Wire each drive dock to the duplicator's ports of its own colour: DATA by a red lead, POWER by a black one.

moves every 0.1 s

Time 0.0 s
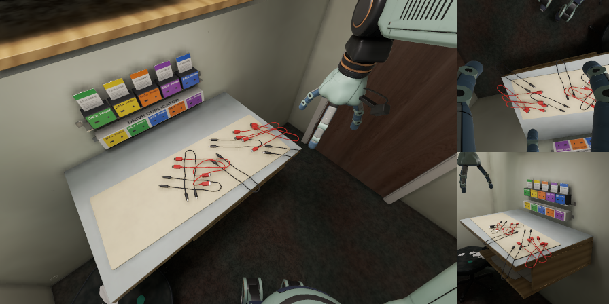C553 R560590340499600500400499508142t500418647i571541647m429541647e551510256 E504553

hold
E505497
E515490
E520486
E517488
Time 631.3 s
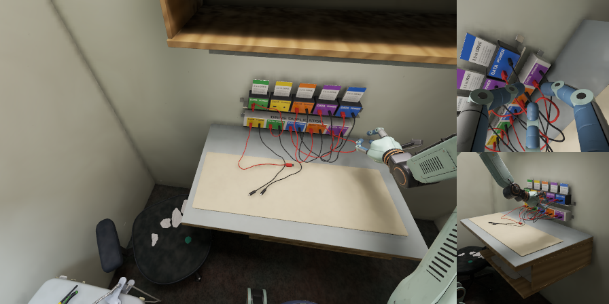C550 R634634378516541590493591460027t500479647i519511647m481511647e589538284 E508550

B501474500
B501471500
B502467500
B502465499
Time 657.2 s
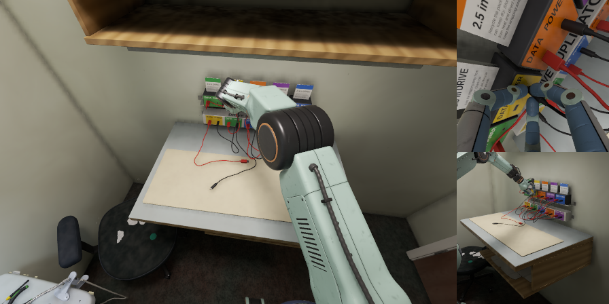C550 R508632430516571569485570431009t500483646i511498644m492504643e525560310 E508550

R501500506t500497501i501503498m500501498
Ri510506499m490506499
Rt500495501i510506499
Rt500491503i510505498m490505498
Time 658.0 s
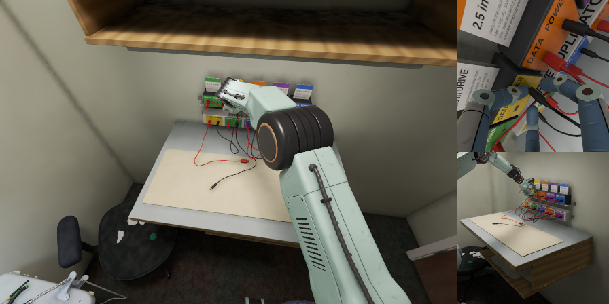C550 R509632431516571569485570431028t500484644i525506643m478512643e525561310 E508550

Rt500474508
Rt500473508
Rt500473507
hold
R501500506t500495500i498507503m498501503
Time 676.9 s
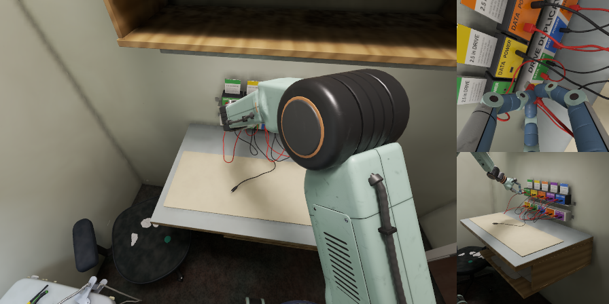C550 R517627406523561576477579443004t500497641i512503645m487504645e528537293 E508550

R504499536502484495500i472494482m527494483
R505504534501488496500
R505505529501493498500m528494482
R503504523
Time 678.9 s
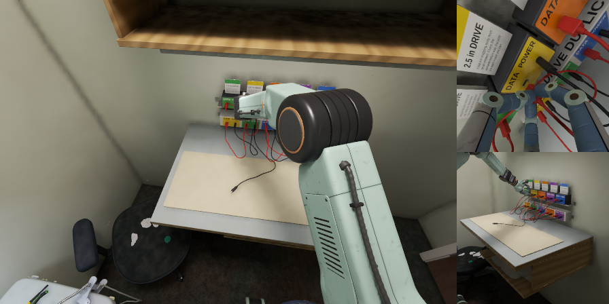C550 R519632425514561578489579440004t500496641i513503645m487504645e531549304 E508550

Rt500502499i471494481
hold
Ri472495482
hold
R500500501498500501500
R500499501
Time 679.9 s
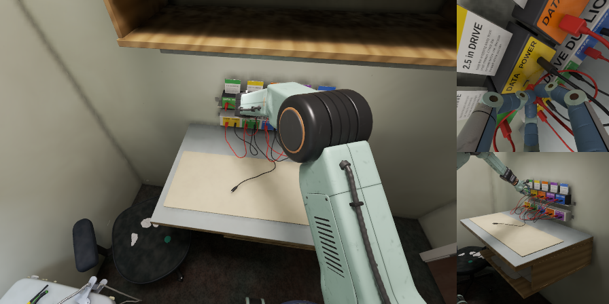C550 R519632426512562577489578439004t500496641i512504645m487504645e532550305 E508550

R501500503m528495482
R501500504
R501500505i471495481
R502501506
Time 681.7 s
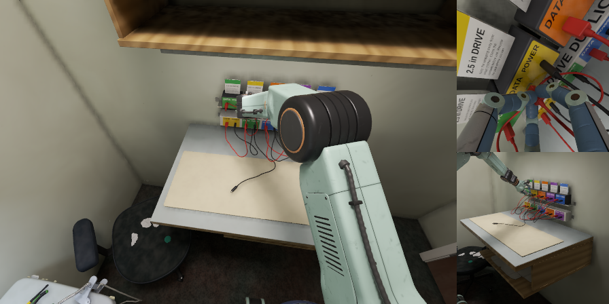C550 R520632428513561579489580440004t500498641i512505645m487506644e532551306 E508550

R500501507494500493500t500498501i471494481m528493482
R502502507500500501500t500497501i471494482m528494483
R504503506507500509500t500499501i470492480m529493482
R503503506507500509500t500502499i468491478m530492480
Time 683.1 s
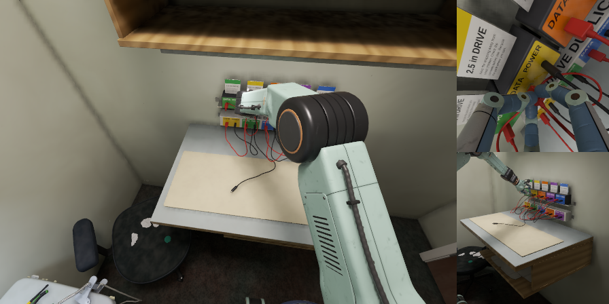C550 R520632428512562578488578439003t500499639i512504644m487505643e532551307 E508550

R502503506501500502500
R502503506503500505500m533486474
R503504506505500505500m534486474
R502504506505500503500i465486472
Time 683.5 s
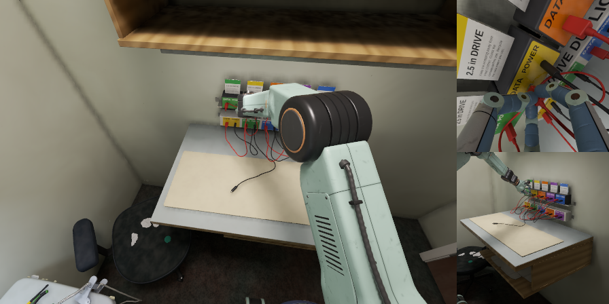C550 R520632428509560580485580442003t500499639i513504644m487505643e533551307 E508550

R501502507501500496500t500512492
R500501508495500488500m534485473
R500501508493501489500t500514490i467484473m532483474
R501502507494501495500t500513490
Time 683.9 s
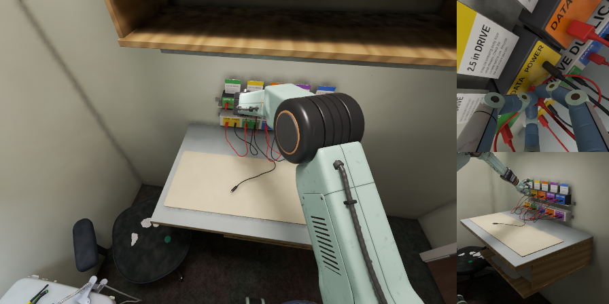C550 R520632428516562577493579439003t500499639i512504644m487505644e531552307 E508550

R502502507500500502500i467484474m532484475
R503503507507500509500
R503504506507500508500t500512491i468484474
R502504507501500501500m531485476
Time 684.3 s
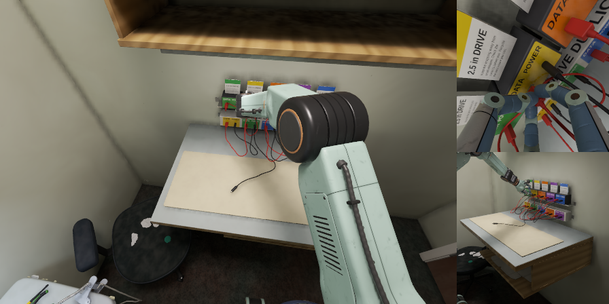C550 R520632429512560579487580442002t500500639i512504644m487504643e532551307 E508550

R501503507498500497500
R501502505498500498500
hold
R501502504499500500500
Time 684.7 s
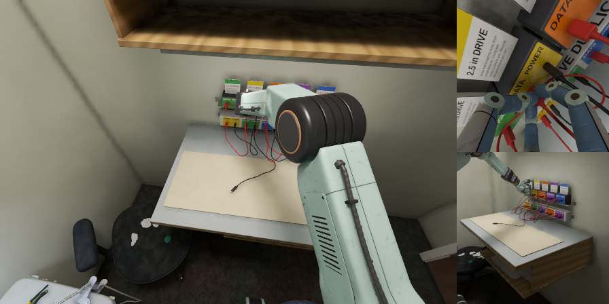C550 R520632429513561578489579440002t500500639i513504644m487504643e532552307 E508550

hold
hold
hold
R501502502
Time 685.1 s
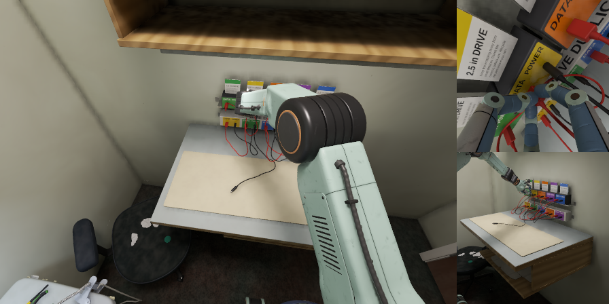C550 R520632429513561578489579440002t500499639i513504644m487504643e532552307 E508550

R501501501
R500500499
R500500498i468486475
R500500498
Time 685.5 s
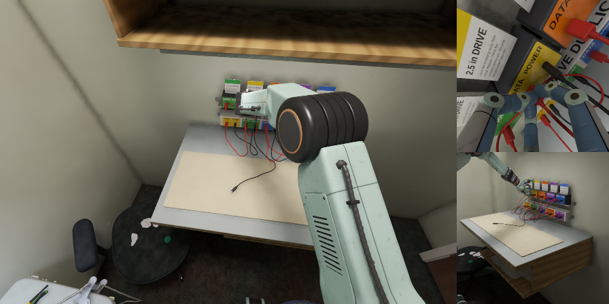C550 R520632428513561578489579440002t500499640i513503644m487503643e532551306 E508550

hold
R501500501i469487476m531487477
R501500503
R501500503i469488477m530487478
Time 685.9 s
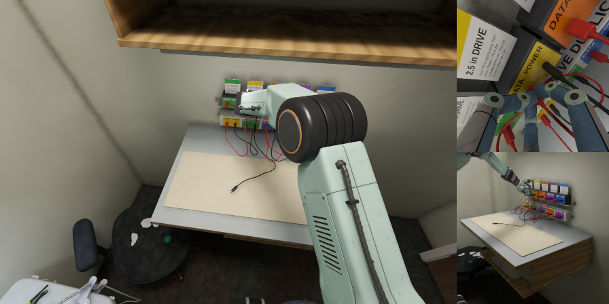C550 R520632429513561578489579440002t500499639i513503644m487504644e532552306 E508550

hold
hold
Rt500499500i502502497m498502497
Rt500499500i510505498m490506498
Ri510505498m490505498
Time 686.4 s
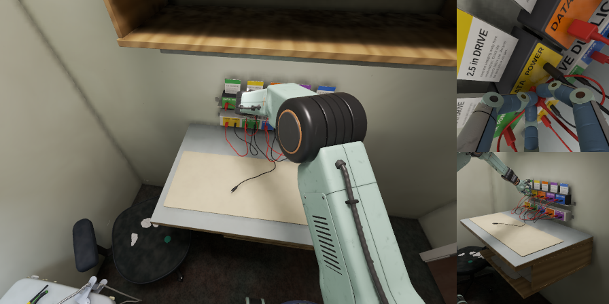C550 R520632429513561578489579440010t500499639i517506642m482507642e532552306 E508550

Ri511505498m489505498
Rt500501500i513507501m495503501
Rt500501500i513507504m500500502
Ri509505505
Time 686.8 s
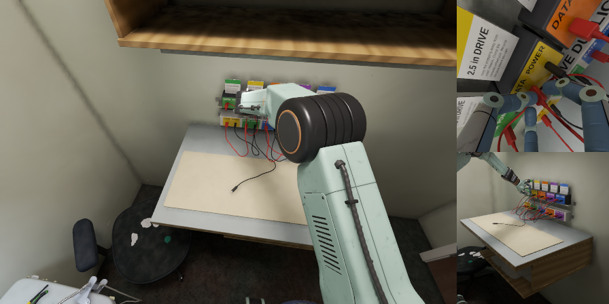C550 R520632429513561578489579440020t500499639i524510642m476510643e532552306 E508550

Ri503501505
Ri498497503
Ri495495503
Ri494494501m501500500
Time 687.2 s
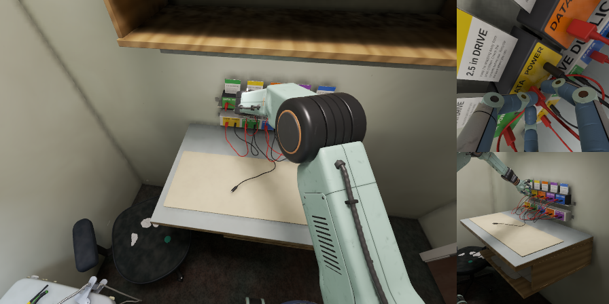C550 R520632429513561578489579440016t500499639i521507646m477509643e532552306 E508550

Ri495495499
Ri499499498
R500500500t500480508i500506501m504501504
R499498497t500473509
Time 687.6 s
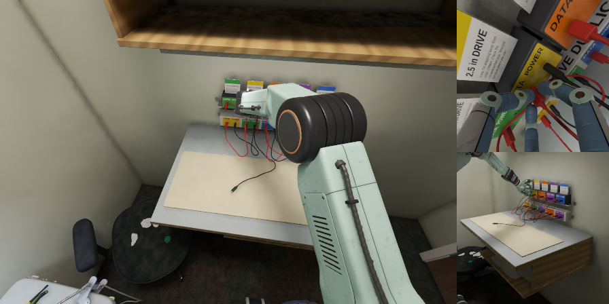C550 R520632429513561578489579440021t500488644i518508646m479510646e532552306 E508550

R499495492t500479506
R498489485t500490502
R496485479
R494485469t500502500
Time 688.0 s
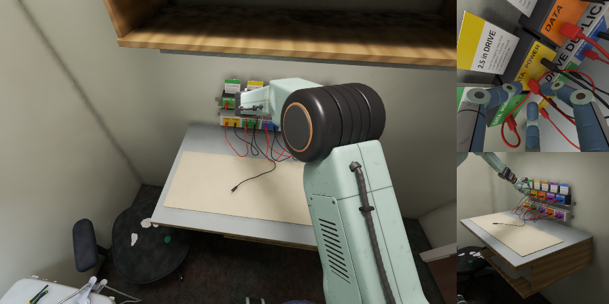C550 R519627421513561578489579440029t500475647i518511647m482510647e532546302 E508550

R493487461t500503500
R493490456
R493493456
R495496471t500501500
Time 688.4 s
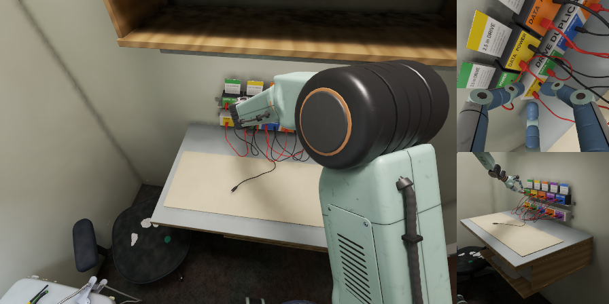C550 R516623404513561578489579440027t500478647i518511647m482510647e532533291 E508550

hold
hold
hold
hold
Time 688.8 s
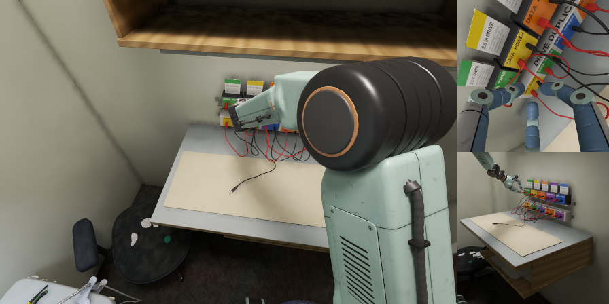C550 R516623403513561578489579440026t500479647i518511647m482510647e532532289 E508550

hold
R499502490499497499500t500503499i497498499m504498499
R498504481498494498500t500507497i492495496m509495496
R499504480497490497500t500503499i497498499m504498499
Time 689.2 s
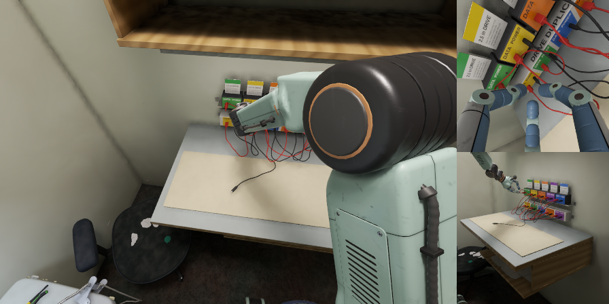C550 R515624397509562578494578438016t500483645i514508645m487507645e533530287 E508550

R499503483495487496500t500499501i501501501m498501501
R500503486494485495500
R500503486495484495500m497502501
R500503485495484496500
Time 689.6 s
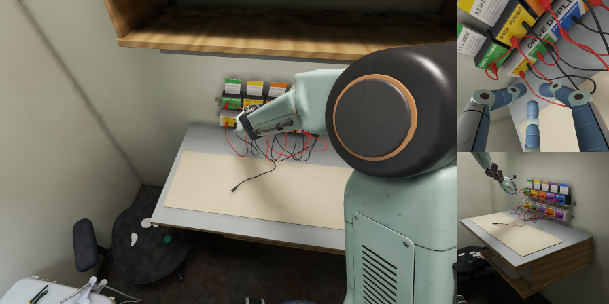C550 R514625391497568573514573433021t500481647i516509646m484509647e536526283 E508550

R499503486495484496500
R499504486495484495500
R499504486495484496500
R500505485495484496500
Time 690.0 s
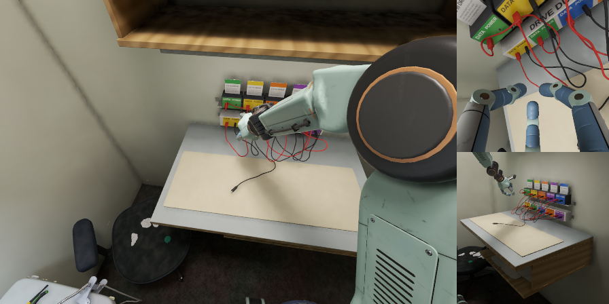C550 R514627385485573566535567434022t500481647i516509646m483509647e539524281 E508550

R501506485496483496500
R500507486496482497500
R500509486497482498500
R499510487497482498500
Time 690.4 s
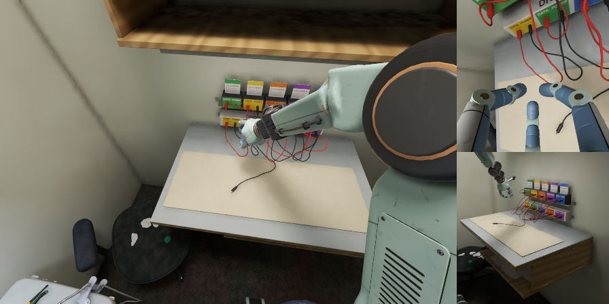C550 R513630379473577558552562441022t500481647i516509646m483509647e542523280 E508550

R500510488496482497500
R500512488496482497500
R500513489496482498500
R500513490497481499500
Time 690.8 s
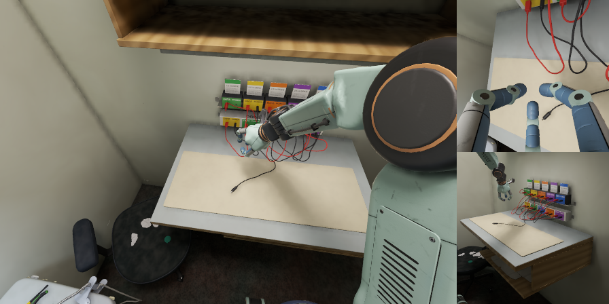C550 R512635373461581543570556457022t500481647i516509646m483509647e545525283 E508550

R501513492497482499500
R500514492497482499500
R500515493496482499500
R500514493497482500500
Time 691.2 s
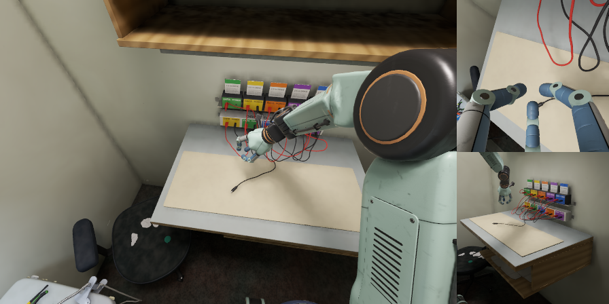C550 R512641369452584527580554475022t500481647i516509646m483509647e547529288 E508550

R501514493497482500500
R501515493497481500500
R500515494497482500500
R499514495497482501500
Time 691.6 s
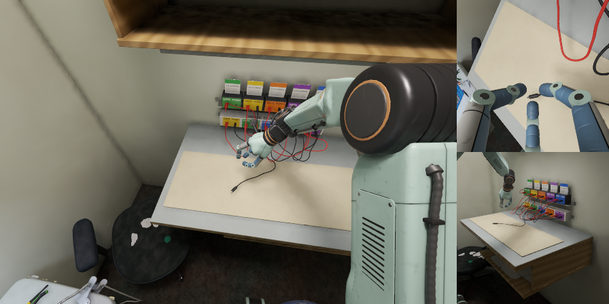C550 R512648366447584510584554495022t500481647i516509646m483509647e548535295 E508550

R499514495497482501500
R500514495498482501500
R500514495498482502500
R500515495498482502500
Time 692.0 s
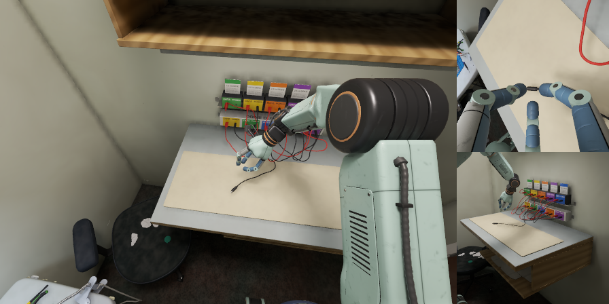C550 R512654363445583492581556517022t500481647i516509646m483509647e549543302 E508550

R499515495497482502500
R499514496497482502500
R499515496498481502500
R499515497498482502500
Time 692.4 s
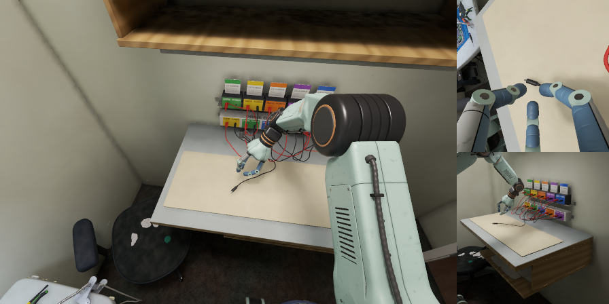C550 R511660361447581474572559536022t500481647i516509646m483509647e548553309 E508550

R499514497498482502500
R498515497498482502500
R498515497498482502500
R498516497498485501500
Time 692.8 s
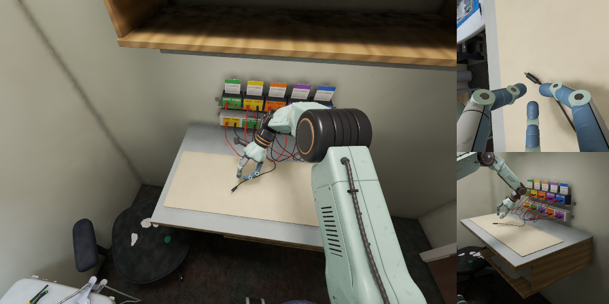C550 R511666359454578458558562552022t500481647i516509646m483509647e546565314 E508550

R498517497499488501500
R499511498500493501500
R499504499500497500500
hold
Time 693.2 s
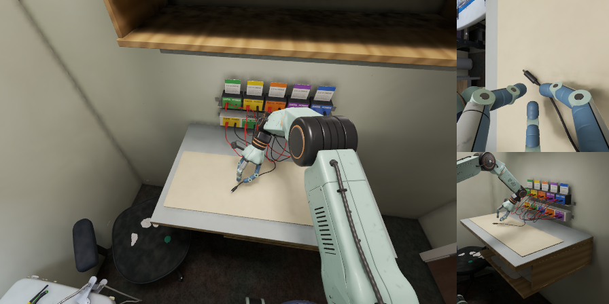C550 R510670358457578454553563557022t500481647i516509646m483509647e544571317 E508550

R500500500
R500500500499501501500
R495504495496501504500
R490508489492502508500
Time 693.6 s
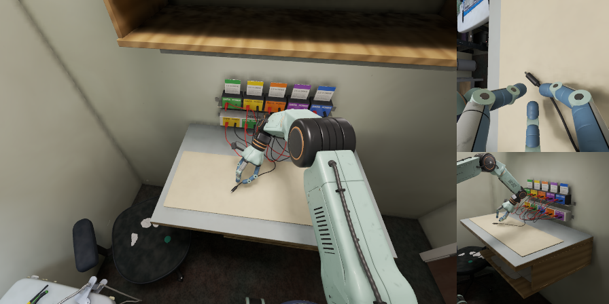C550 R510671357455576452552565555022t500481647i516509646m483509647e544572317 E508550

R488510487491502509500
R489509488492502508500
R492509491495501505500
R494510494
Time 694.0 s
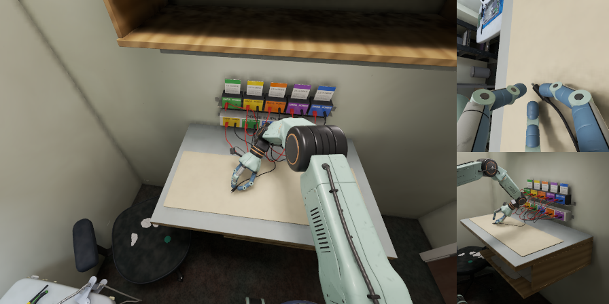C550 R504675352446564446545577546022t500481647i516509646m483509647e544579319 E508550

R497510496
R499509498
R500507500
R500506501
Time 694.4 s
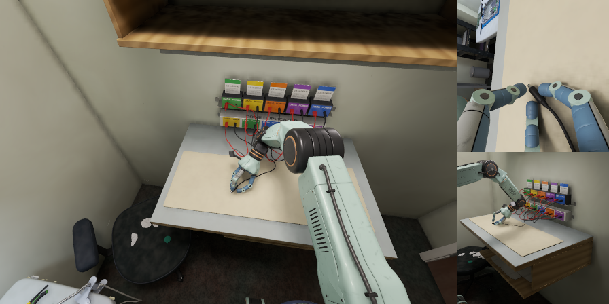C550 R504678351446564445545577546021t500481647i516508646m483508646e544581320 E508550

hold
Ri501503501
Ri501505501m500505501
hold
Ri502506502m501506502
R499501499i502507502m501507502
R499499499m501508502
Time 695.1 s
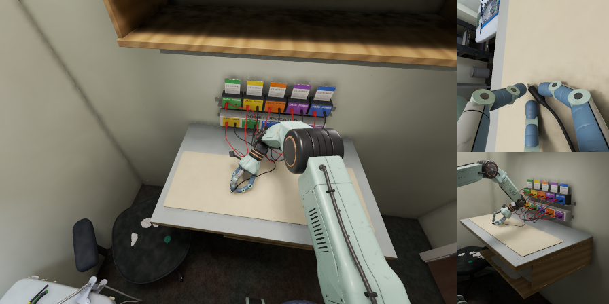C550 R504678351446564445545577546021t500481647i516508646m484508646e544582320 E508550

R499499500i501507502
R500500502i501506502
Rm500506501
R501502502
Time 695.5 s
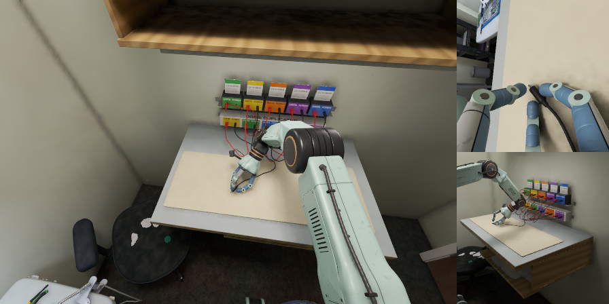C550 R504677351446564445545577546022t500481647i516510647m484509647e544581320 E508550

R501504502i502505501
R501505502m500506500
R501505501
hold
hold
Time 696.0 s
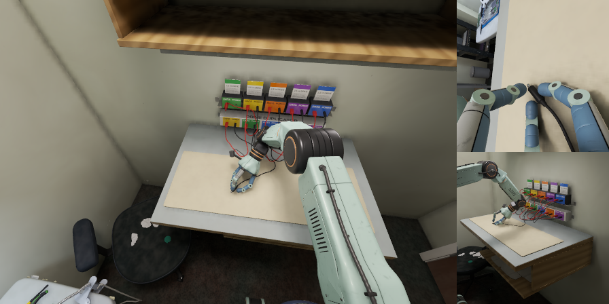C550 R504678352446564445545577546020t500481647i516507646m484507646e544582320 E508550

Ri493498501m507498501
Ri481491490m519491490
Rm519492490
Ri486496492m513496493
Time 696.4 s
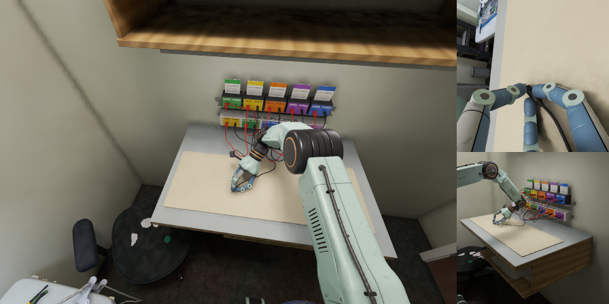C550 R504679351446564446545577546011t500481647i511501644m489501644e544583320 E508550

R500500500i488500495m512500496
hold
Rm512500495
hold
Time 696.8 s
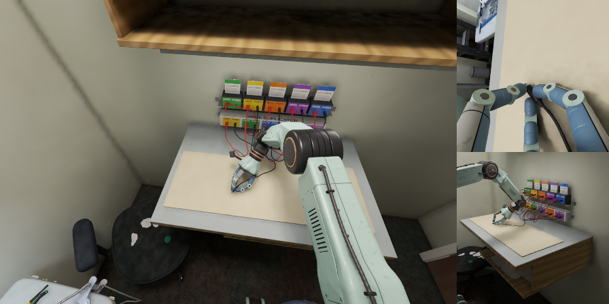C550 R504679352446564446545577546012t500481647i511502644m489503645e544583320 E508550

hold
R500498500
R500496500
R500493500
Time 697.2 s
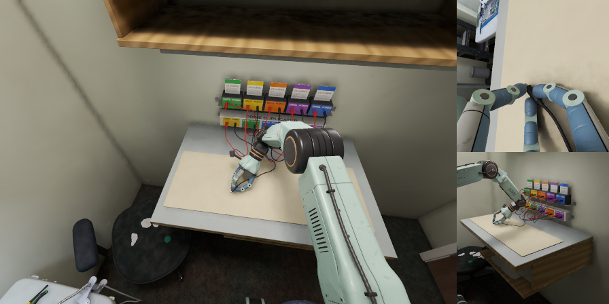C550 R504678352446564446545577546012t500481647i511502645m489503645e544582320 E508550

R500489500
R500485500
R500483500
R500482500
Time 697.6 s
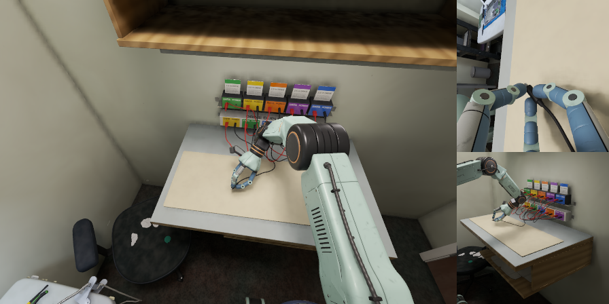C550 R504671352446564446545576546012t500481647i511502645m489503645e544577319 E508550

R500484500
R500490500
hold
R500500500499500500500
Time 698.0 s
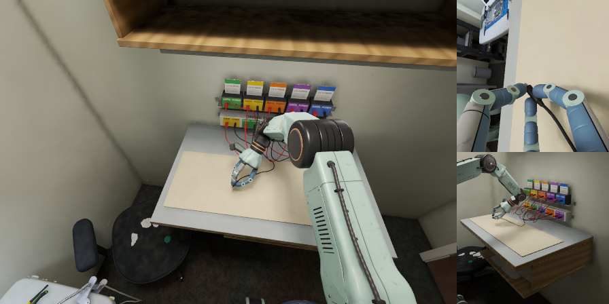C550 R504668352446564446545577546012t500481647i511502645m489503645e544574318 E508550

hold
hold
Ri489497495m512497495
Ri479493486m520493487
hold
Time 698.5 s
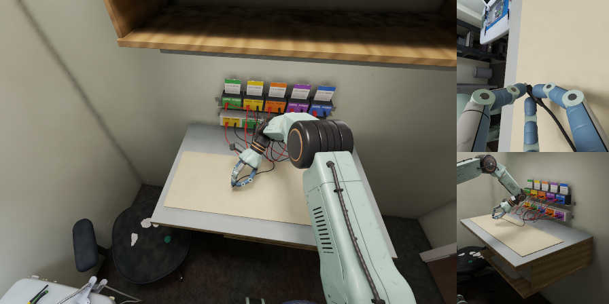C550 R504668352446564445545577545011t500481647i511501644m489501645e544574318 E508550

Rm519495487
Ri481498489m519498489
hold
hold
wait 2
